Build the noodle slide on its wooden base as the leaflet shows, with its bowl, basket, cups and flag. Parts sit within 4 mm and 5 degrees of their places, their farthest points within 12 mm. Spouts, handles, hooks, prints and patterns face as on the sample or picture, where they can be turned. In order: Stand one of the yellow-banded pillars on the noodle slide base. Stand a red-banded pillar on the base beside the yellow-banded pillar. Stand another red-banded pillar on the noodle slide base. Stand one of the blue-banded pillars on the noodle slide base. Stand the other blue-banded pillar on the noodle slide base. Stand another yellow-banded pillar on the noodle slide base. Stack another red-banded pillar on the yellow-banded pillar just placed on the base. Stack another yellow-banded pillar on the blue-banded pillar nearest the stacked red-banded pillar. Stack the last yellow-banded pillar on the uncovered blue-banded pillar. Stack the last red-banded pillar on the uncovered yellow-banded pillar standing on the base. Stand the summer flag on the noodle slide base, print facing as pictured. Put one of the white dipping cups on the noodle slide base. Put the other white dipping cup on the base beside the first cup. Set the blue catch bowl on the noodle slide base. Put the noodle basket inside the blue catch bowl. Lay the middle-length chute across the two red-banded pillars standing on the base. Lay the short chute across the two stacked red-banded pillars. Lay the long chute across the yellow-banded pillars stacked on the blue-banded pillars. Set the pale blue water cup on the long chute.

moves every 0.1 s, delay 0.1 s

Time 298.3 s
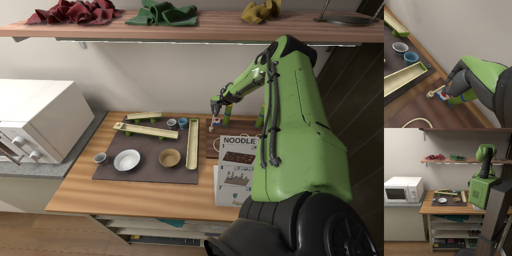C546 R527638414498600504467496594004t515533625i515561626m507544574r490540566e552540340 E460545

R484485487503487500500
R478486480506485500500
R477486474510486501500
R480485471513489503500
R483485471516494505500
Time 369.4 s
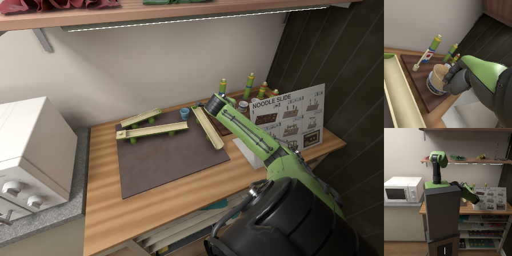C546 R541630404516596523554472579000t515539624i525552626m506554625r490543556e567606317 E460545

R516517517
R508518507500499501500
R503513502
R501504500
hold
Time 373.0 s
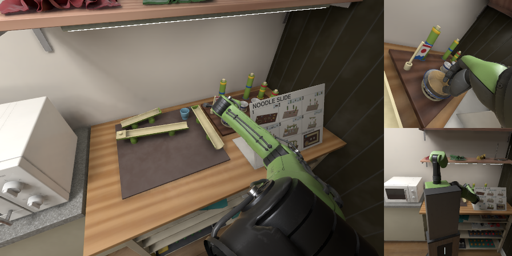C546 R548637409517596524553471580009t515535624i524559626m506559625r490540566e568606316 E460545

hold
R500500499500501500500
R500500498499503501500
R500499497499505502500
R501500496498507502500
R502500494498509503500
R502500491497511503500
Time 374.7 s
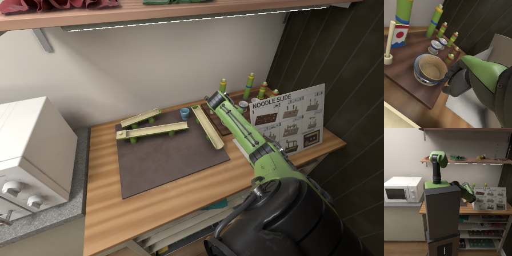C546 R549643401509599506586489550010t515534624i524559626m506559625r490540566e558609320 E460545

R500506501500499500500
R500502502500498500500
R500500503
R501499503500499500500
R501500503500499500500
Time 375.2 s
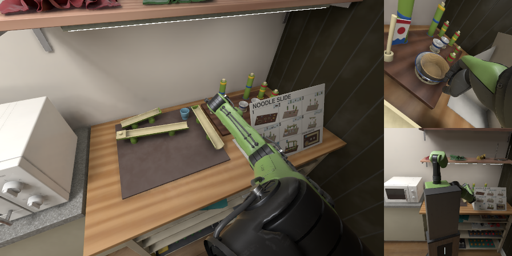C546 R549645402509599506585490552010t515534624i524559626m506559625r490540566e558609320 E460545

R501500503500499500500
R500500502500499500500
R500499501
hold
R499500498500501500500
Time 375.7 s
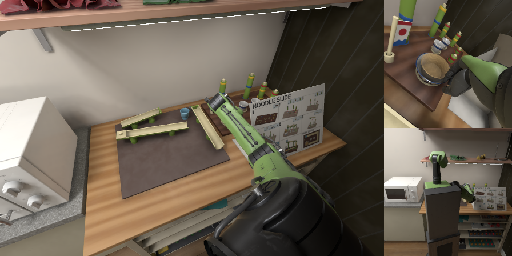C546 R550645403509599506584489553010t515534624i524559626m506559625r490540566e558609320 E460545

R499500497
hold
hold
hold
R500492500499502500500
R499485500499503500500
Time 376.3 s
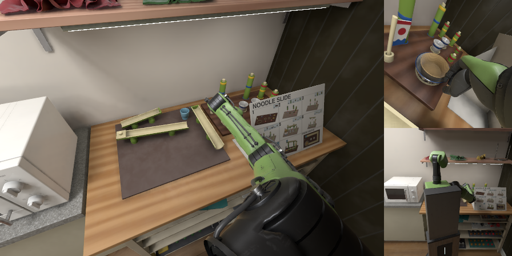C546 R549645402509599506585490552010t515534624i524559626m506559625r490540566e558609320 E460545

R497486498501499499500
R496492494503494497500
R496498493505490496500
R495502493507486496500
R494503493508484496500
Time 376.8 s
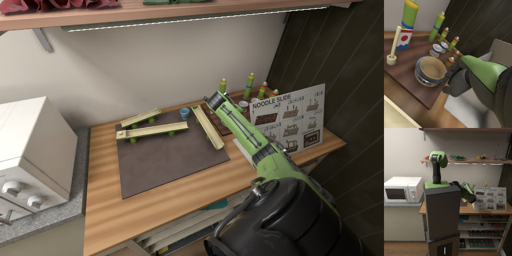C546 R548640400512599512579483559010t515534624i524559626m506559625r490540566e564609316 E460545

R494503493509484497500
R494503494509484498500
R493503494508483498500
R493501494507483498500
R493500495506483498500
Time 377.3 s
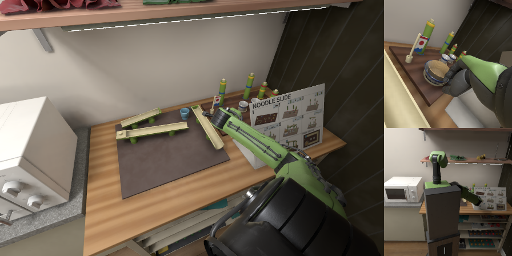C546 R545642397511594531556468577010t515534624i524559626m506559625r490540566e579604308 E460545

R493499496505482498500
R492499496504482498500
R491498496503482499500
R491497497502482498500
R490496498501481497500
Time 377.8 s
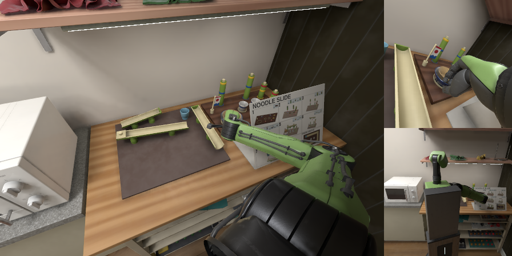C546 R540640395502591541526460588010t515534624i524559626m506559625r490540566e591589308 E460545

R490496499500481497500
R489495500499482496500
R488494501498482495500
R487493503497482494500
R485493504496483493500
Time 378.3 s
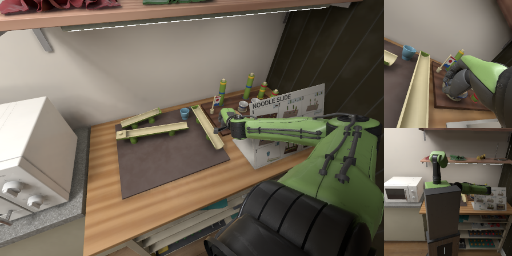C546 R534637395495592539490461591010t515534624i524559626m506559625r490540566e591565317 E460545

R483493505496483493500
R481494506496484493500
R481494506495484492500
R480495506494484492500
R479495507494484493500
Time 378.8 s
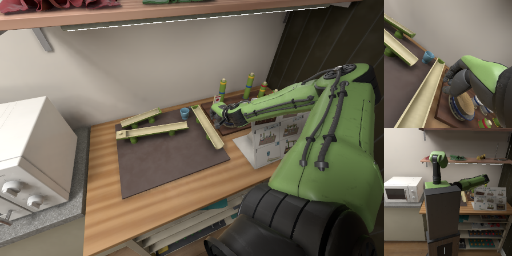C546 R524634398497595530457472586010t515534624i524559626m506559625r490540566e577544329 E460545

R479495507493484493500
R481495507492485493500
R484495506492485492500
R486495505492485492500
R487494505493485492500
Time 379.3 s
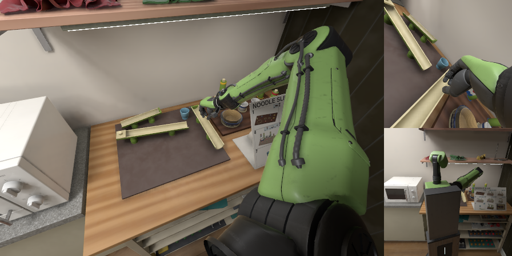C546 R515632401505599516430491571010t515534624i524559626m506559625r490540566e558533336 E460545

R489493505494484492500
R490492504494484492500
R492490503495484492500
R494489502496483493500
R496488502497483493500
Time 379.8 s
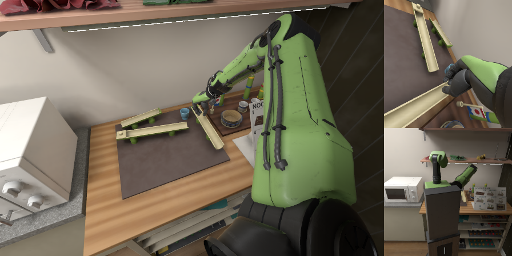C546 R510628402515598509414509550010t515534624i524559626m506559625r490540566e547531339 E460545

R497488502497483494500
R497488501498483494500
R498487501499482495500
R500487500499482496500
R501487500500482496500
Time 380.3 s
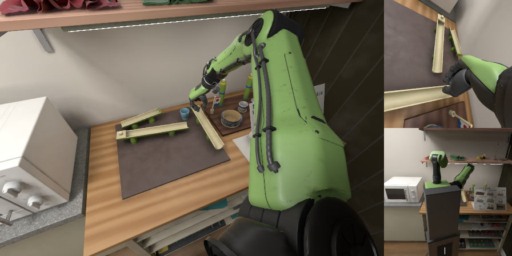C546 R508621403524596512404522519010t515534624i524559626m506559625r490540566e540529339 E460545

R501487500500481497500
R501487500500481497500
R502487500501482498500
R502488499501483499500
R502489499500485499500
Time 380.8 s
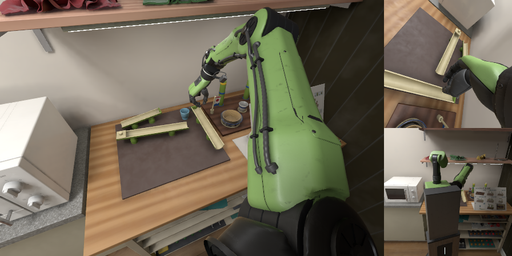C546 R509614404523595522406528481010t515534624i524559626m506559625r490540566e537528339 E460545

R502491500500488499500
R501496500500493499500
R500499500500498500500
hold
hold
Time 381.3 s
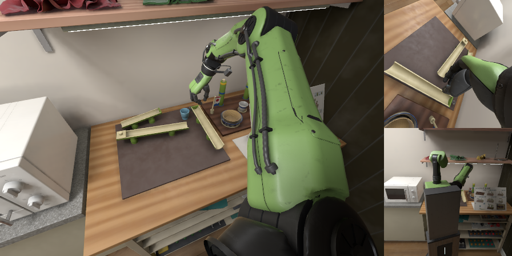C546 R510611404521594526410529468010t515534624i524559626m506559625r490540566e537528339 E460545

hold
R499505500e500505500
R499512500e500513500
R500519500e500520500
R500524501e499522500
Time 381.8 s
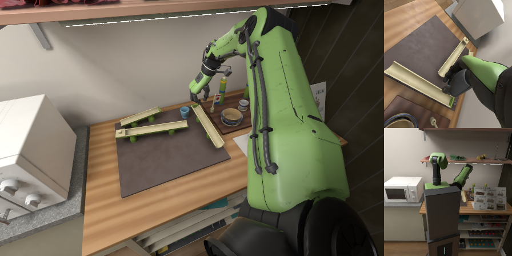C545 R510610404521594526410529468010t515534624i524559626m506559625r490540566e537527339 E460545

R500528500e499524501
R499525500e499523500
R499523500e499522500
R500522500e500522500
R500520500e500521500
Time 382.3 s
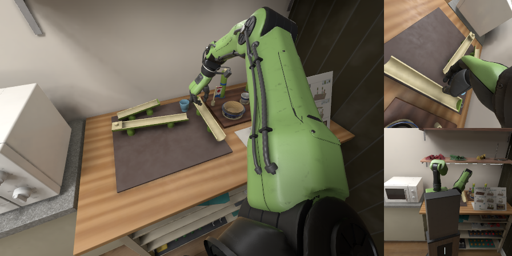C546 R510612404521594526410529468010t515534624i524559626m506559625r490540566e537528340 E460545

R500514500e500518500
hold
hold
hold
hold
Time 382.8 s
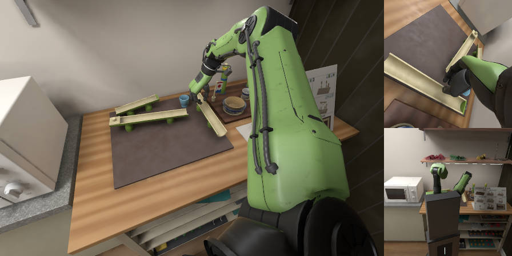C545 R510610404521594526410529468010t515534624i524559626m506559625r490540566e537528339 E460545

hold
R500503499500497499500t500496500i500504500m500504500
R499506497500493498500t500495500i500505500m500505500
R498510498501494498500t500496500
R499513499501497498500
R500509499
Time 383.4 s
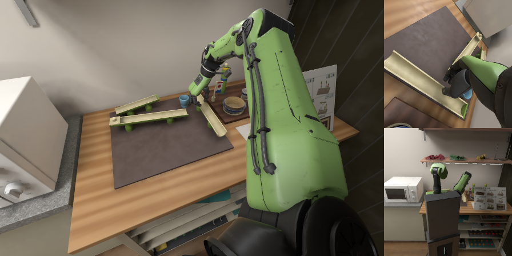C546 R510613403521594528413531462018t515530624i524563626m506563625r490540566e535529340 E460545

hold
hold
R500500500
hold
hold
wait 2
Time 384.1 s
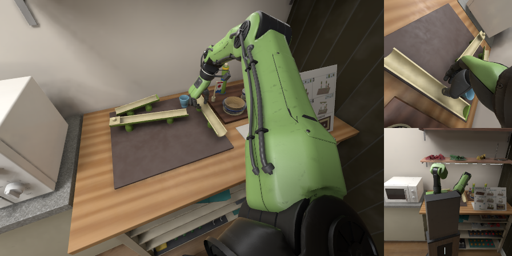C546 R510615403522593528413532462019t515530624i524564626m506564625r490540566e535530340 E460545

R500501500
hold
R500500500
hold
R500504500500500499500
R499512500501500498500
R499517500502500498500
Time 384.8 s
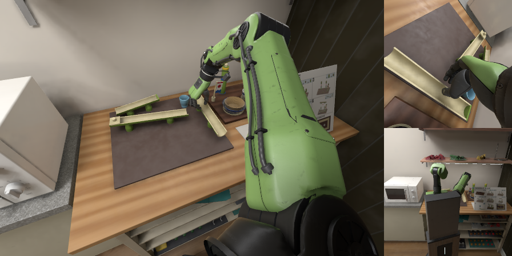C545 R510617403523593529414533462019t515530624i524564626m506564625r490540566e534530340 E460545

R499516500502500499500
R500514500502500499500
R500512499502500499500
R500508499501500499500
hold
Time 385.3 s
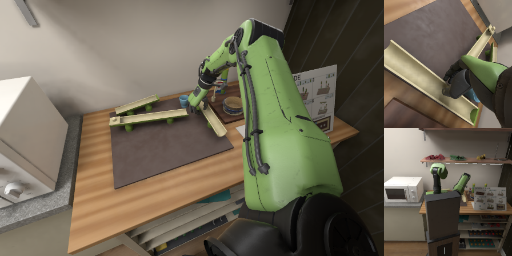C546 R510625403526591532415537463019t515530624i524564626m506564625r490540566e533533341 E460545

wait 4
R499499500
hold
hold
R500500500
hold
Rt500504500i500495500m500496500
Rt500505500i500494500
Rt500505500i500494500m500496500
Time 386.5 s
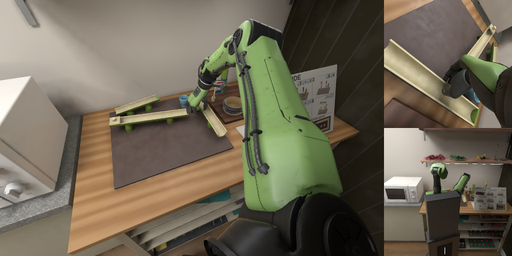C546 R510625403526591532415537463016t515531624i524562626m506562625r490540566e532533341 E460545

Rt500505500i500494500m500495500
Rt500504500i500494500
Rt500504500i500494500m500495500
Rt500504500i500497499m500495500
Rt500500499i500499499m500495500
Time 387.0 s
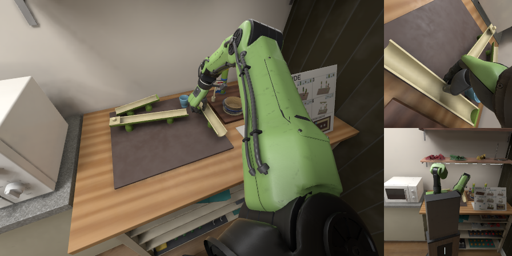C546 R510625403526591532415537463003t515537625i524554626m506555625r490540566e532533341 E460545

Rt500503499i499496499m500500499
Rt500507498i499494499m500499499r500500499
Rt501512497i498492498m499498498r500500497
Rt501513496i498492497m499496498
Rt501513496i498492497r500500497
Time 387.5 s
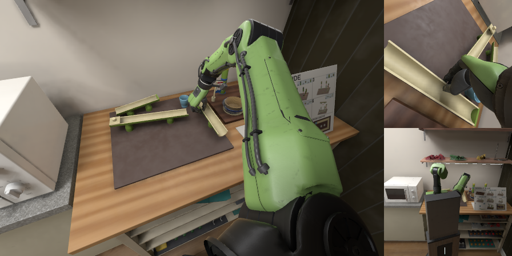C546 R510625403526591532415537463000t515538625i524553626m506553625r490540563e532533341 E460545

Rm500496498r500500497
Ri498492497
Rr500500497
hold
Rr500501497
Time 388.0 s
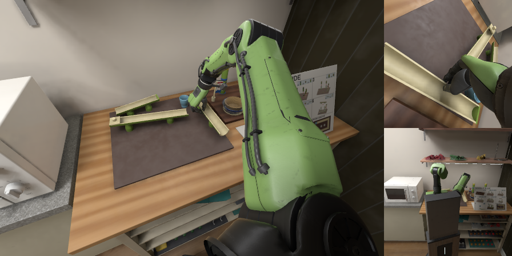C546 R510625403526591532415537463000t515538625i525552626m506553624r490540559e532533341 E460545

hold
hold
R500499500r500501498
R500496500
R500491500499500501500
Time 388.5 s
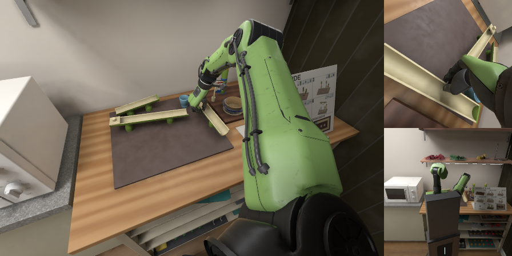C546 R510624403526591532415537463000t515538625i525552626m506553624r490542556e533533341 E460545

R500488500499500502500r500501499
R500487500499500502500
R500492500
R499497500499500500500
hold
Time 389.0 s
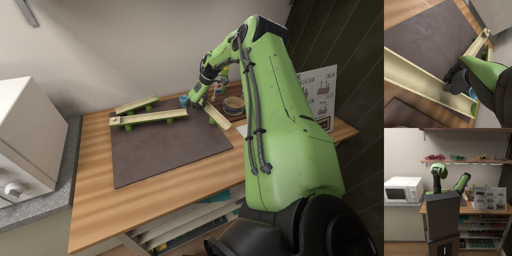C546 R510620403523592530414534463000t515538625i525552626m506554625r490543555e534531341 E460545

hold
R500492501500499500500
R500484501499498501500
R499477502500496502500
R499473502501493503500
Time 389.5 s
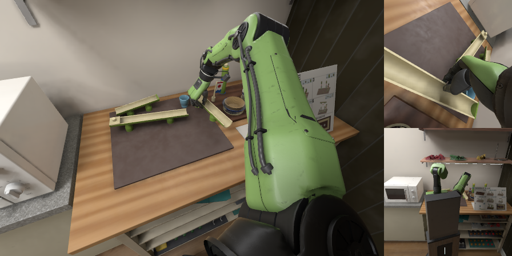C546 R509614404521593530415532459000t515538625i525552626m506554625r490543555e534530340 E460545

R498469501502489504500
R496466499503487505500
R494465496504485506500
R492466492504485507500
R493466488504486509500
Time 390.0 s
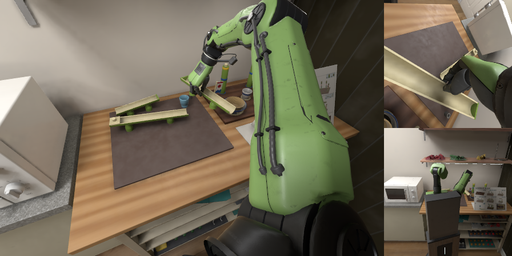C546 R506596403502592538424526440000t515538625i525552626m506554625r490543555e539521336 E460545

R495465484504487512500
R497465481503489514500t503513495m500495498
R499467478502490515500
R500469477501491515500
R501470477501492515500
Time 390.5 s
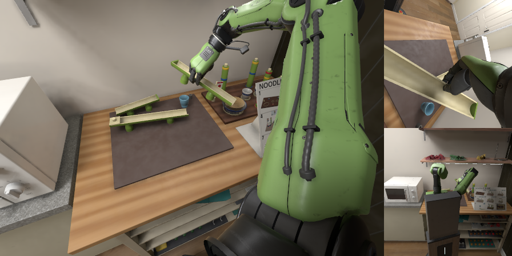C546 R503577392470587540433511426000t515538624i525552626m507554625r490543555e556514329 E460545

R501470475501491516500
R501469473500490515500
R502468470499488513500
R502468468500486510500
R502471465499484507500
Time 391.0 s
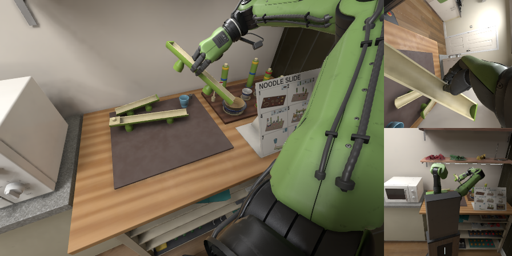C546 R503560377442575531449496414000t515538624i525552626m507554625r490543555e571515321 E460545

R504474463499483504500
R506477463499482502500
R507479462498482502500
R509480461498483503500
R512480460498483504500
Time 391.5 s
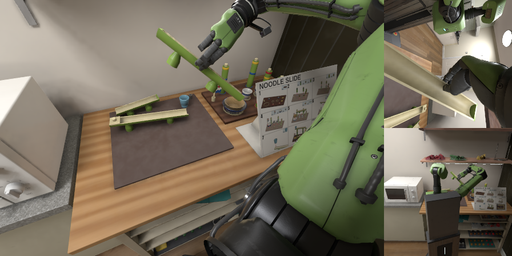C546 R506548358431572510477492403000t515538624i525552626m507554625r490543555e575513317 E460545

R515480459498483505500
R517481457497483506500
R519483456496484506500
R521485457495486506500
R522488458495487505500
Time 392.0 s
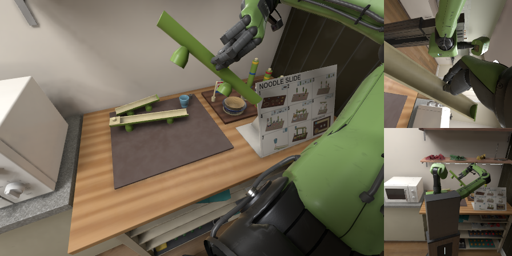C546 R516536332425563482511486402000t515539624i525552626m507554625r490543555e588523311 E460545

R521491460495487504500
R518495466496488503500
R513498473497489502500
R509499480498491501500
R506500486499493500500t502512496m499494497
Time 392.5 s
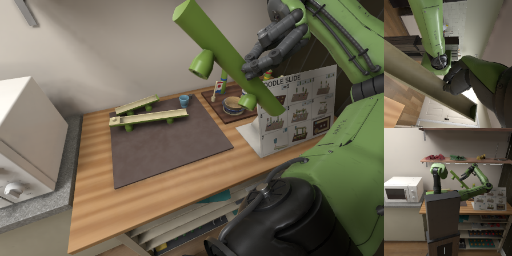C546 R525532314428558464532482407000t515539624i525552626m507554625r490543555e592547316 E460545

R503500492500496500500
hold
hold
hold
hold
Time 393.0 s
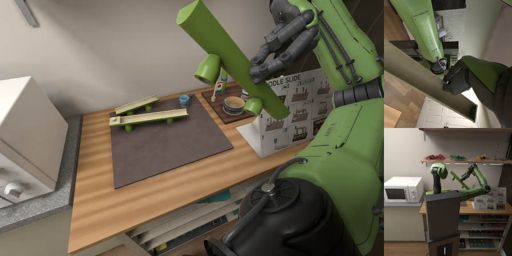C546 R526533312429559461536482408000t515538624i525552626m506553625r490543555e590551319 E460545

hold
hold
R499500500
hold
R500500500
hold
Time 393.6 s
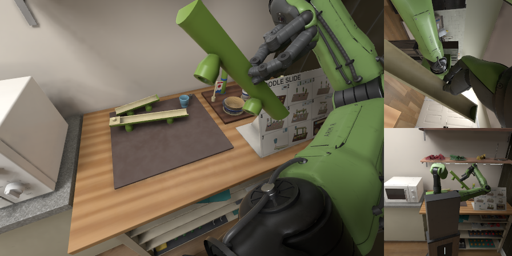C546 R526533312429558461535482408000t515538624i525552626m506553625r490543555e590551319 E460545

hold
B500500501
B499500506
B498500514
B497500523
R499500499 B496500531
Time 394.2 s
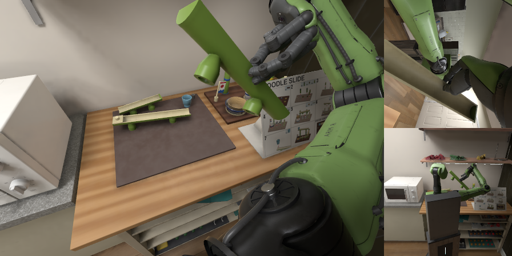C546 R526533312429558461535482408000t515538624i525552626m506553625r490543555e591551318 E460545

B495500538
B495500544
R499500500 B494500550
B493500556
B492500561
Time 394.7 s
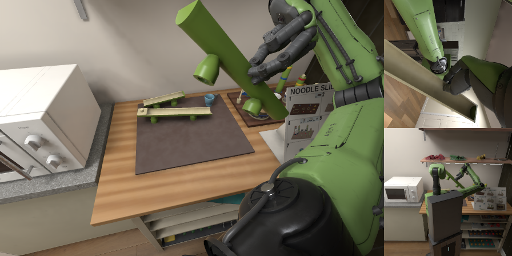C546 R525533312429558461535482408000t515538624i525552626m506553625r490543555e590551318 E460545

R500500499500499501500 B492499566
B491499571
R499500500500500500500 B490499575
B490499577
B490499579
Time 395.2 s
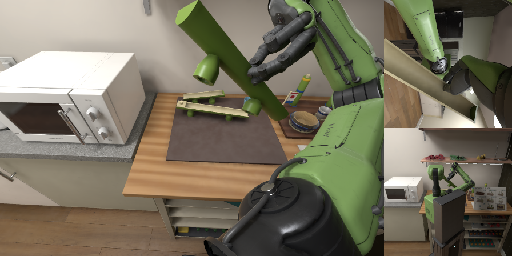C546 R525533312429558460536482409000t515538624i525552626m506553625r490543555e592551317 E460545

B490499581
B490499582
B490499582
B490499582
B490499581
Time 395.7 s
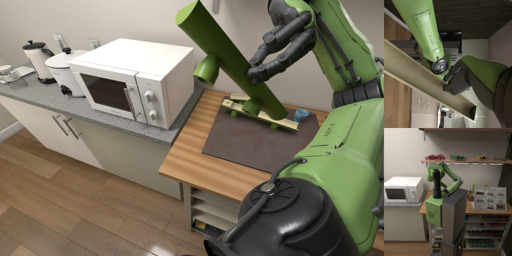C546 R525533312429558460536482409000t515538624i525552626m506553625r490543555e593551316 E460545

B490499578
B490499575
B491499572
B491499569
B492499564
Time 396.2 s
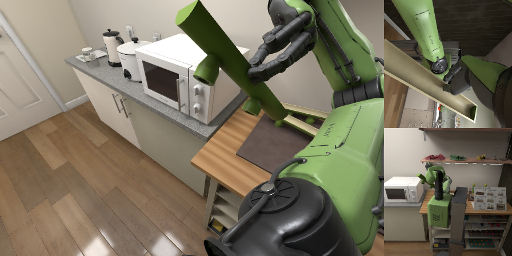C546 R525533312429558460536482409000t515538624i525552626m506553625r490543555e590551319 E460545

B493499558
B494499553
B494499547
B495499540
B496500533
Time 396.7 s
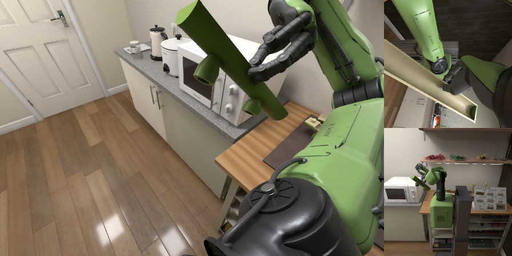C546 R525533312429558460536482409000t515538624i525552626m506553625r490543555e590551319 E460545

B497500526
R501499500 B497500519
B498500512
hold
hold
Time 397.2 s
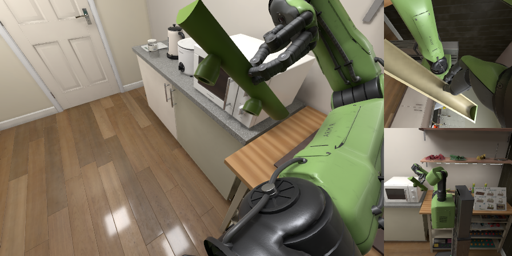C546 R526533312429558460536482409000t515538624i525552626m506553625r490543555e590552319 E460545

R500498500500501500500
R499492500500505500500
R498485500500510500500
R498478499500514499500
R498474499501517499500
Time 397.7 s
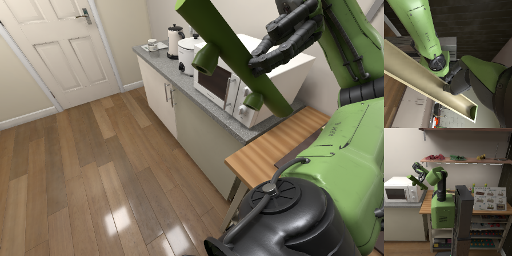C546 R525527313425559470523482405000t515538624i525552626m506553625r490543555e592547316 E460545

R497473500501518500500
R497473500500518500500
R497474501499518499500
R496475501499518499500
R495475501500518500500
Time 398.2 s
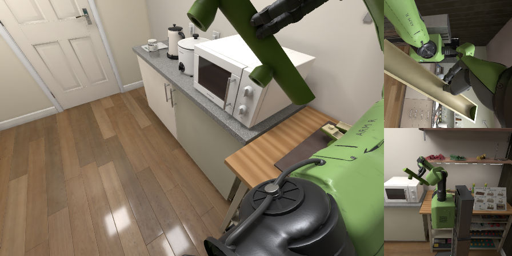C546 R523513314420560498489481402000t515538624i525552626m506553625r490543555e598534304 E460545

R495475502500518500500
R494476503500519499500
R493477503500518499500
R492477504500518500500
R491478506499518500500
